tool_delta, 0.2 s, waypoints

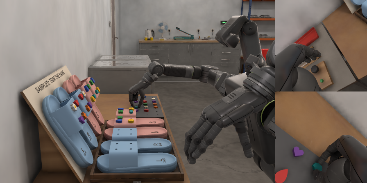R -8 417 1384, 0 100 0, -100 0 -8, 4, tips 15 33 124, 15 61 125, 7 44 70, -9 40 62, -21 39 56. L 162 247 493, 0 100 0, 100 0 2, 96, tips 15 12 123, 21 -106 124, 4 -106 125, -13 -107 122, -28 -104 102. Base. Camera 432, 0 24 97, 100 0 0

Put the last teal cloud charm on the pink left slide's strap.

R501500499501500500496t501505499i501494499m500500497r500500497l500500498 L500500500500500500500 B501500500
